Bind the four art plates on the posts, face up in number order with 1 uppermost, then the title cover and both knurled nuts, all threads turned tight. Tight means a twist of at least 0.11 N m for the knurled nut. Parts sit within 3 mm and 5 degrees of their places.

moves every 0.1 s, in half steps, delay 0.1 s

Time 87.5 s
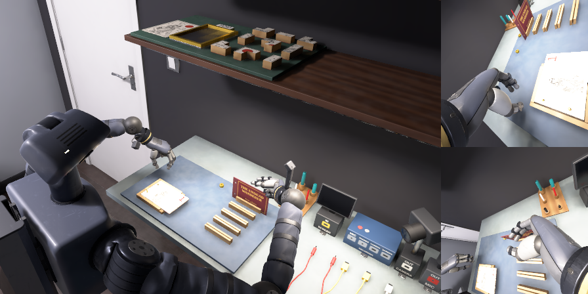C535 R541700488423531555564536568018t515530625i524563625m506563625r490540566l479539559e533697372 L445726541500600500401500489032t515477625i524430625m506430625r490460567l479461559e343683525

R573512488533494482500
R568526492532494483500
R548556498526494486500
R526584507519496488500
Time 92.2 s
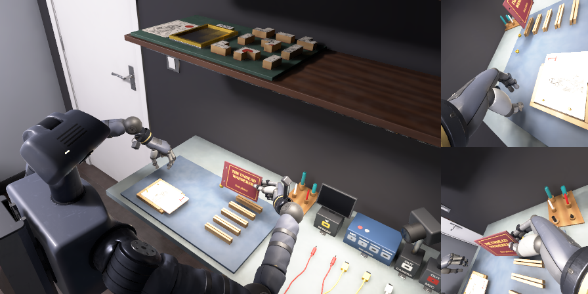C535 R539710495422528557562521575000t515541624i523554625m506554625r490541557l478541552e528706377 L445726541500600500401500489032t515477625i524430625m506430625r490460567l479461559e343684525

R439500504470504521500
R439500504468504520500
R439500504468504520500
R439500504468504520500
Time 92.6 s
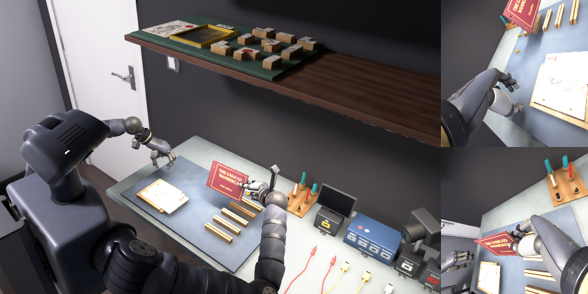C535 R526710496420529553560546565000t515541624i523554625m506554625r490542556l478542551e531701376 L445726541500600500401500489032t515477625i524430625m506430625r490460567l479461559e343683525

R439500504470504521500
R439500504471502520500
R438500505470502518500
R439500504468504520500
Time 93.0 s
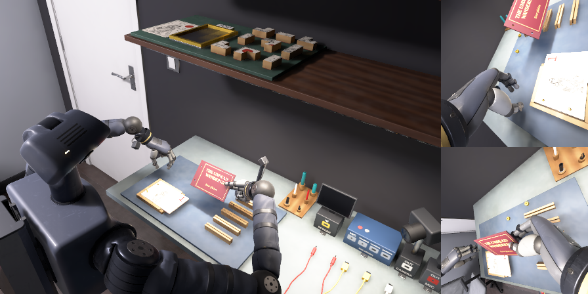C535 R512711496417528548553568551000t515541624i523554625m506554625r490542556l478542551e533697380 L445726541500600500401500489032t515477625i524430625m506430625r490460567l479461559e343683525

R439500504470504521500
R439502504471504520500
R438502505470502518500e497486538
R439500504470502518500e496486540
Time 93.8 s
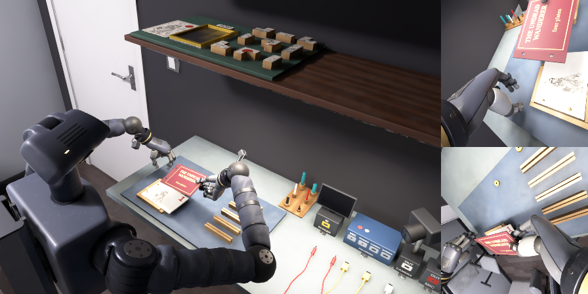C535 R485711498412524541530595509000t515541624i523554625m506554625r490542556l478542551e531692396 L445726541500600500401500489032t515477625i524430625m506430625r490460567l479461559e343683525

R431528510469504515500
R431546513475504512500
R438560517481504509500
R458554513489502503500
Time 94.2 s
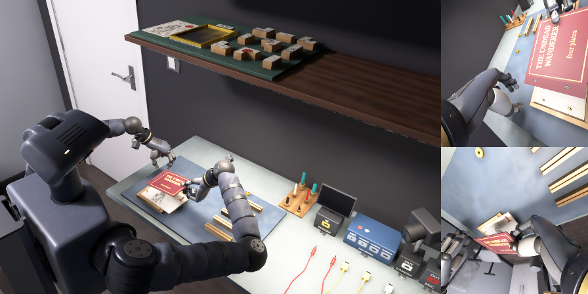C535 R470719500411522539520597489000t515541624i524554625m506554626r490543556l478542551e526695405 L445726541500600500401500489032t515477625i524430625m506430625r490460567l479461559e343683525

R476538508
R490518505
R497506500
hold
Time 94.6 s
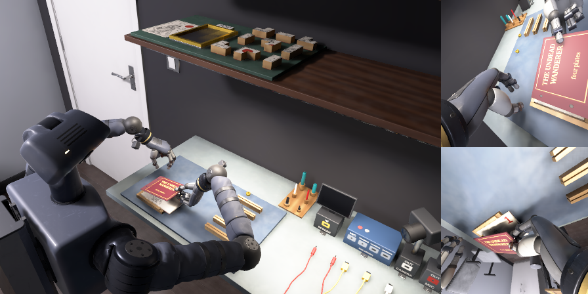C535 R465726502411523539519597485000t515541624i524554625m506554626r490543556l478542551e523699409 L445726541500600500401500489032t515477625i524430625m506430625r490460567l479461559e343683525

hold
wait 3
R499510507499498501500
R498522514497496503500
R499522513
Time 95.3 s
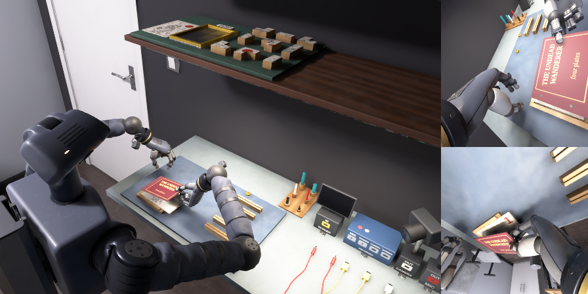C535 R465727502411523538519597485000t515541624i524554625m506554626r490543556l478542551e522699410 L445726541500600500401500489032t515477625i524430625m506430625r490460567l479461559e343683525

R499516507500498500500
hold
hold
hold
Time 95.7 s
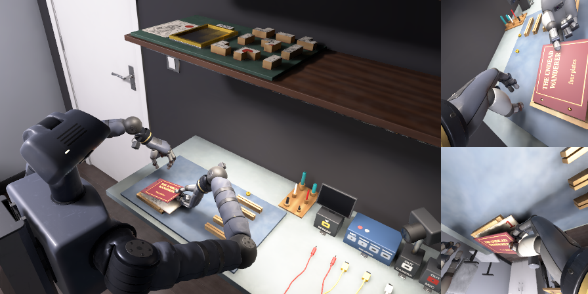C535 R465731504410523536518597484000t515541624i524554625m506554626r490543556l478542551e521700412 L445726541500600500401500489032t515477625i524430625m506430625r490460567l479461559e343683525

hold
hold
R501500499
hold
hold
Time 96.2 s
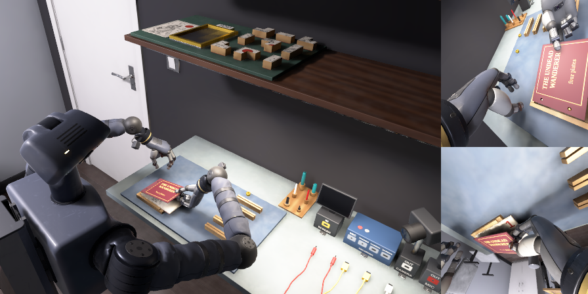C535 R465731504410523536518597485000t515541624i524554625m506554626r490543556l478542551e521700412 L445726541500600500401500489032t515477625i524430625m506430625r490460567l479461559e343683525

hold
R500504500
R500508500
R500510500
R500510500
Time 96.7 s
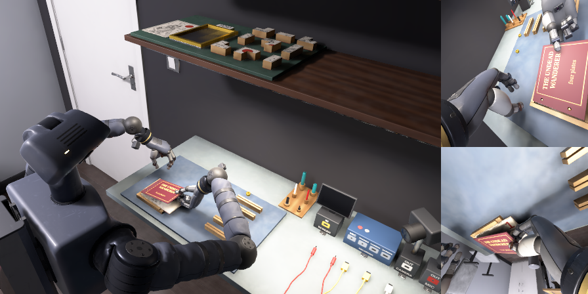C535 R465732504410523536518597485000t515541624i524554625m506554626r490543556l478542551e520701412 L445726541500600500401500489032t515477625i524430625m506430625r490460567l479461559e343683525

R500508500
hold
hold
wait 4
R500502500494500492500t501510497i498495498m499495498 Li500499500m500499500
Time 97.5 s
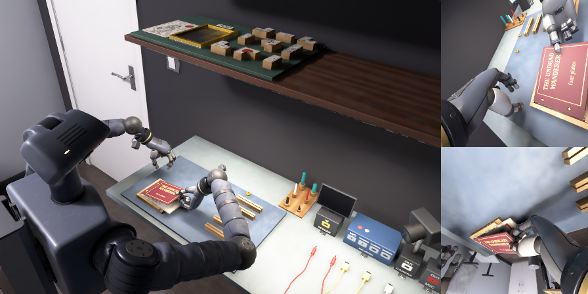C535 R465733504410523536518597485000t515541624i524554625m506554626r490543556l478542551e520702412 L445726541500600500401500489032t515477625i524430625m506430625r490460567l479461559e343683525

R500504500488500484500t500501500i500499500m500499500
R501502499484500479500t500499500i500502500m500501500 Li500499500
R504500496482500478500t500498500i500503500m500503500e500460530
R510500493481500477500t500497499i500504499m500504499
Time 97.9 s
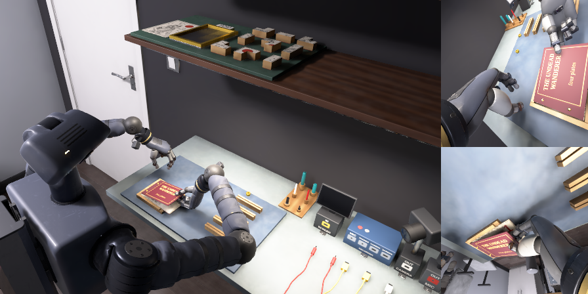C535 R465734504413534534528593477001t515539625i524554626m506555626r490543556l478542551e520698415 L445726541500600500401500489033t515477625i524429625m506429625r490460567l479461559e343683525

R514500488481500477500t500495499i500505500m500505499r500499502l500499501
R519504482487500482500t500495500r500498506l500500503
R523502481491500489500m500502500r500499504l500499503
R520480481494500492500r500497504l501498506
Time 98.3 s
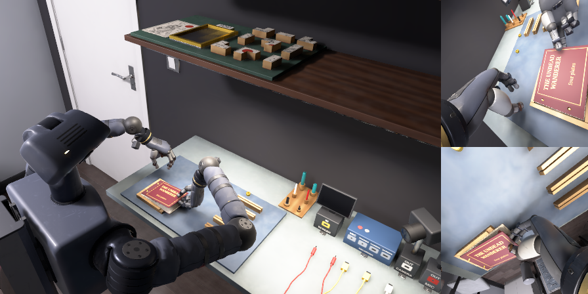C535 R469735501420552529542584466010t515535624i524560625m506560625r490542558l478541552e520691419 L445726541500600500401500489033t515477625i524429625m506429625r490460567l479461559e343684525

R518454481497498492500t500504500i499496500m500496500r500499506l501498506 L504500498
R525434476505494488500t501506499i499498499m500497499 L521500495
R533430468512490484500t500503500i500497500m500497500 L544500491
R541448462519486482500t501505499i500497499m500497499 L569500484
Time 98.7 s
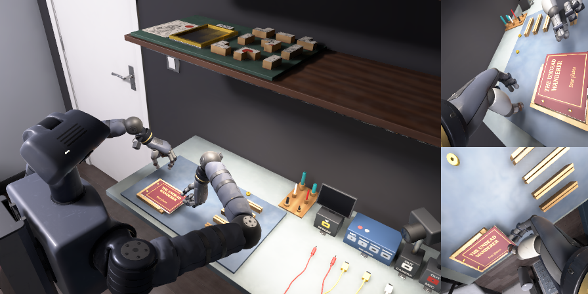C535 R473727497423558527548580466007t515536624i524558625m506558625r490540565l479539559e524685417 L446726541500600500401500489033t515477625i524429625m506429625r490460567l479461559e345684525

R545472460522482482500t501510497i499495499m500495498r500501498l500500498 L588500481
R545486463523480483500t500501500i500499500m500499500r499500500l500499500 L598500479e593514517
R544490464526478483500t499496501i500501501m500501501r500500501 L601500479500498500500
R542494463526478483500l500500501e527492430 L601500479
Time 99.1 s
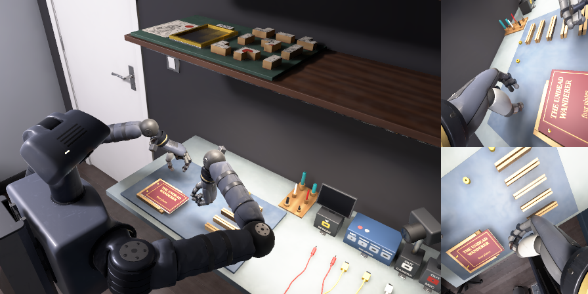C535 R483719489428564528562577485000t516543623i523555625m506554624r490541565l479539558e531680405 L464726537500600500401500489033t515477625i524429625m506429625r490460567l479461559e361689529

R542494463526480483500 L600500478
R542494463525480482500 L600500478
R542496463523480483500 L600500480
R542494463525480485500 L600502480
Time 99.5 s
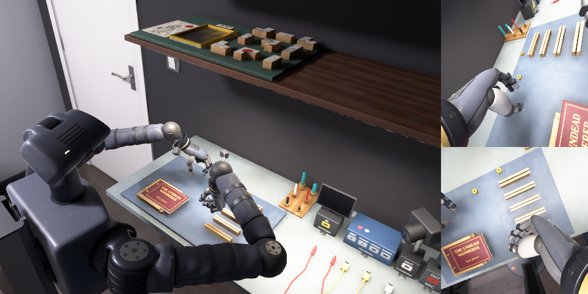C535 R493718481432567530572568510004t515537624i523556626m506556625r490540566l478539559e536680389 L486726532500600499401500488033t515477625i524429625m506429625r490460567l479461559e384691529

R542494463526478483500 L598500479
R544494461525478482500 L600500478
R544494461526480483500 L601500479
R542494463526480483500 L600502480
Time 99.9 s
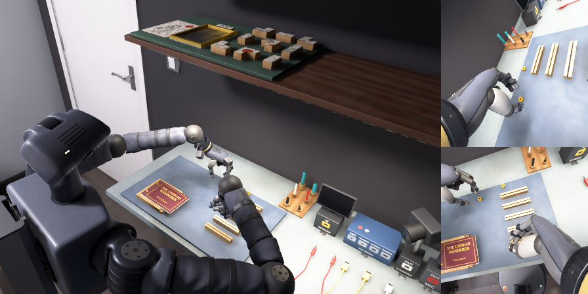C535 R502717473436570532577554534004t515537624i523556626m506556625r490540566l478539559e538680372 L508727528499600500401499488033t515477625i524429625m506429625r490460567l479461559e405690524

R542496463525480485500 L598502479
R542494463525480485500 L591510481
R542494463526480483500 L581518485
R542496463525480482500 L552528491t500501500
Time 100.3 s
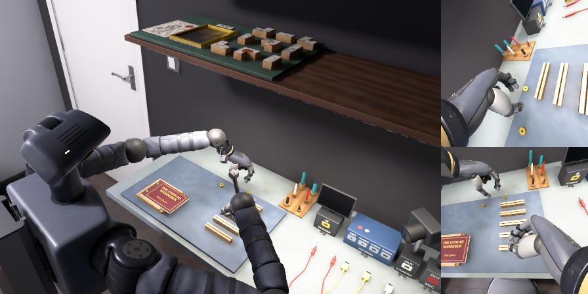C535 R512716465439571536575536555004t515537624i523556626m506556625r490540566l478539559e535680354 L529728523499600499401499488033t515477625i524429625m506429625r490460567l479461559e427686512

R542496463525480482500 L521534498
R541494464526478483500 L503524503
R540494466525480485500 L497508503
R537496469521484486500
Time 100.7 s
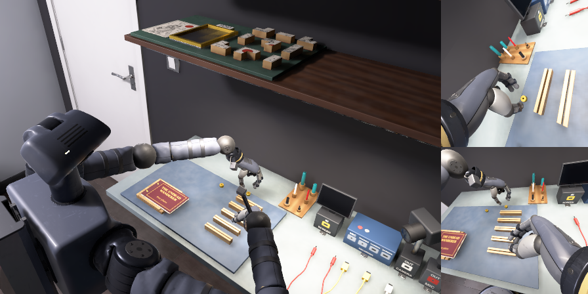C535 R521715457443571541569515571004t515537624i523556626m506556625r490540566l478539559e531678339 L536734522499600500401499488034t515478625i524429625m506429625r490460567l479461559e435686504

R529498475516486488500 L500500500
R516498488510492493500
hold
hold
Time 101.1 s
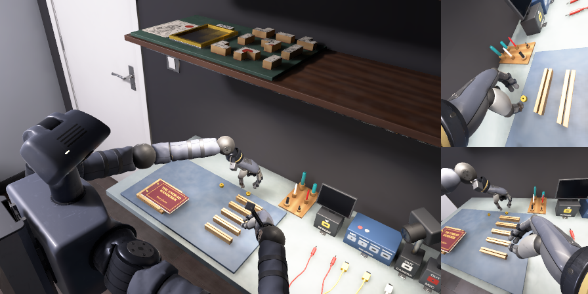C535 R528714452445571544562500578004t515537624i523556626m506556625r490540566l478539559e527676332 L536734522500600500401500488034t515478625i524429625m506429625r490460567l479461559e434686504

hold
hold
hold
hold
R500500500 L501522501
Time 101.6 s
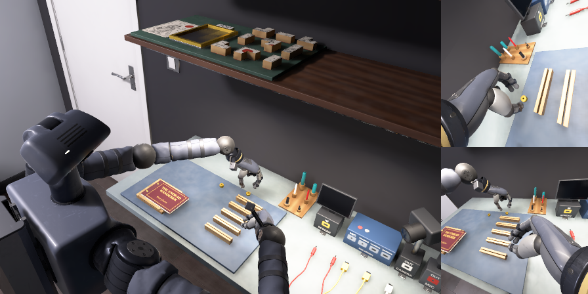C535 R528714452445571544562500578004t515537624i523556626m506556625r490540566l478539559e527676332 L536734522500600500401500488034t515478625i524429625m506429625r490460567l479461559e434686504

L501542501e507504493
L501546499e505502494
L501534501e503502494
L500526500e504502496
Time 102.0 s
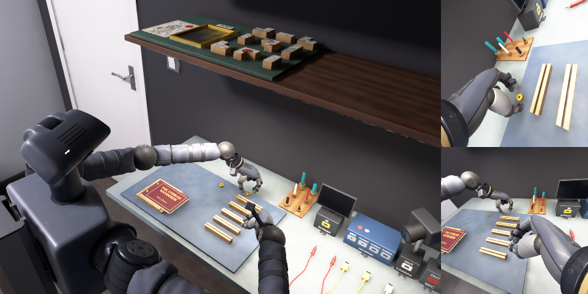C535 R528714452445571544562500578004t515537624i523556626m506556625r490540566l478539559e527676332 L537742522500600500401500488034t515478625i524429625m506429625r490460567l479461559e435687503

L500516500e503500497
L500506500
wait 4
L499502501
L499504501
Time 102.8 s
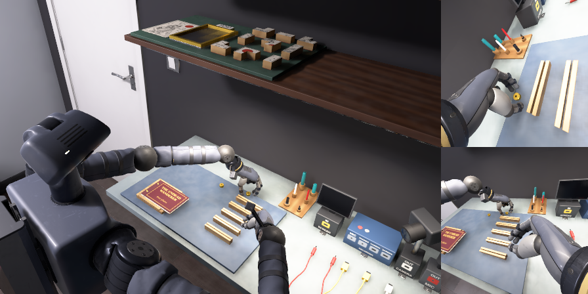C535 R528714452445571544562500578004t515537624i523556626m506556625r490540566l478539559e527676332 L537744522500600500401500488034t515478625i524429625m506429625r490460567l479461559e436687502

hold
hold
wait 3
L500500500e497492503
L500496500t500495499i500504500m500503500e496490504
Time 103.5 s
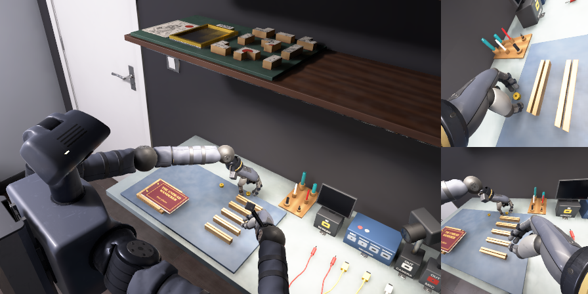C535 R528714452445571544562500578004t515537624i523556626m506556625r490540566l478539559e527676332 L537745522500600500401500488034t515478625i524429625m506429625r490460567l479461559e436687502

L500496500t500495500m500504500e500494503
Lt500495500i500504500m500504500
Lt500497500i500505500m500504500
Lt500496500m500504500
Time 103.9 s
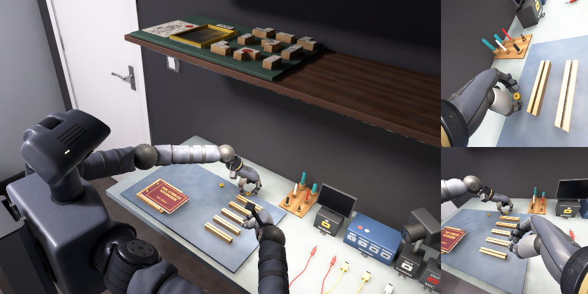C535 R528714452445571544562500578004t515537624i523556626m506556625r490540566l478539559e527676332 L537744522500600500401500488026t515473624i524433625m506432625r490460567l479461559e436686503

Lt500496500i500505500m500504500
Lt500496500i500505500m500504500
Lt500496500i500505500m500504500
Lt500496500i500505500m500504500
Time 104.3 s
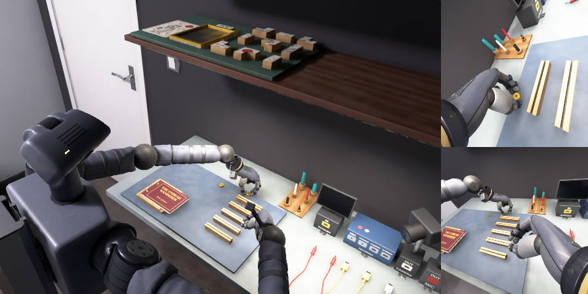C535 R528714452445571544562500578004t515537624i523556626m506556625r490540566l478539559e527676332 L537744522500600500401500488016t515469624i524439625m506437625r490460567l479461559e436686503

Lt500501500i500505500m500502500
Lt500498499i499501499r500500499
Lt501492498i499502499m500502499r500500498l500500499
Lt501487496i499502498m500503498r500500497l500500497
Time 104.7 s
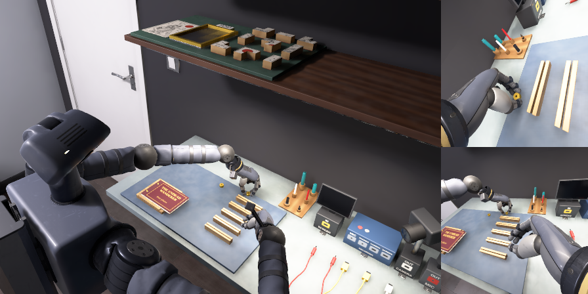C535 R528714452445571544562500578004t515537624i523556626m506556625r490540566l478539559e527676332 L537744522500600500401500488013t515469625i524443626m506439625r490460566l479461559e436686503

Lt501491498i499503499r500500497
Li499504499r500500497l501500497
Lt500493498m500505498r500500497
Lr500500497l501499498
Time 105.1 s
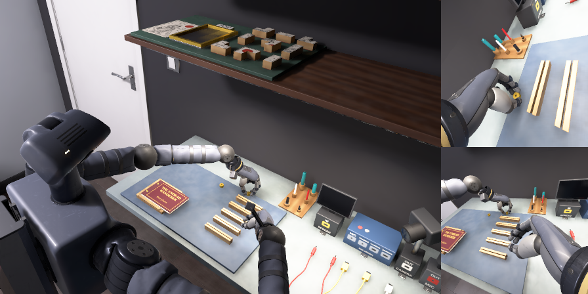C535 R528714452445571544562500578004t515537624i523556626m506556625r490540566l478539559e527676332 L537744522500600500401500488011t516466624i524441625m506439625r490460563l479461556e436686503

Lr500500497l500500498
Lt500492498m500504499l500500498
Lr500499497l500500498
Lt500491498l500499498
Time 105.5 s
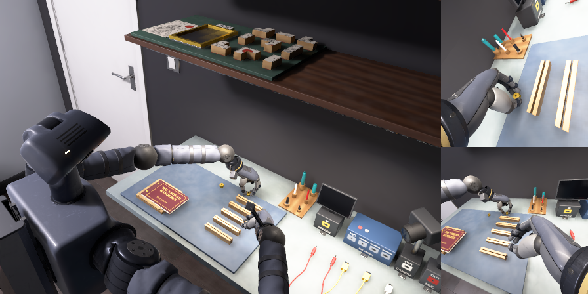C535 R528714452445571544562500578004t515537624i523556626m506556625r490540566l478539559e527676332 L537744522500600500401500488011t515467624i524442625m506439625r490460559l479460553e436686503

L500498500i499505498m500505498
L500488500t500491497r499499498l500499499
L500472500l500499499
L497448500t500490497r500499499
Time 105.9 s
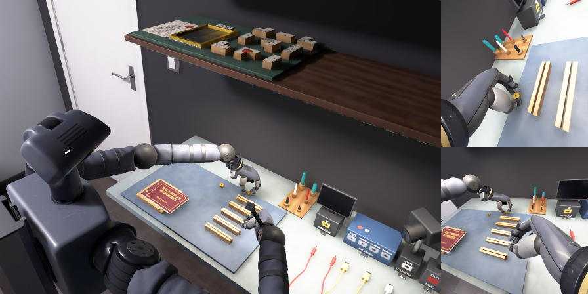C535 R528714452445571544562500578004t515537624i523556626m506556625r490540566l478539559e527676332 L537742522500600500401500488011t515466624i523442625m506439625r490459557l478459552e436686503

L492430500
L468428503r500498499
L438442505
L413468509t501490497m500506498e405488576
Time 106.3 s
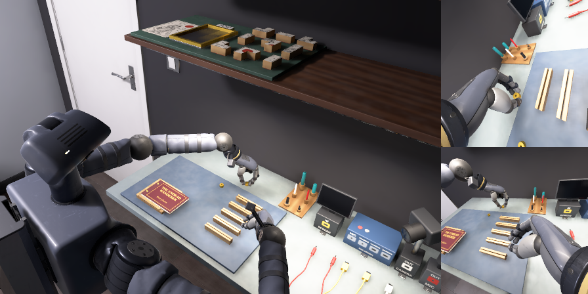C535 R528714452445571544562500578004t515537624i523556626m506556625r490540566l478539559e527676332 L532729523500600500401500488011t515466624i523442625m506439625r490457556l478459551e431680510

L398490510t501489497
L394502509
L396502507
L396502507
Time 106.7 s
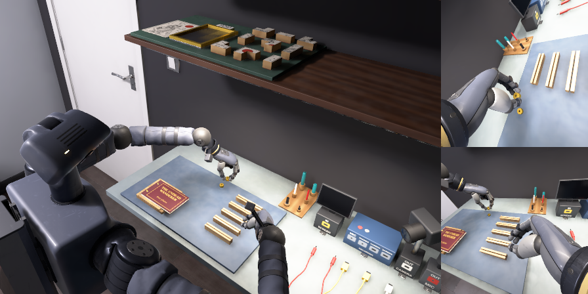C535 R528714452445571544562500578004t515537624i523556626m506556625r490540566l478539559e527676332 L511726525501600500401501488011t515466624i523442625m506439625r490457556l478459551e409680524

L394502509
L394502509e398496523
L394502509e396492516
L394502509e397492508
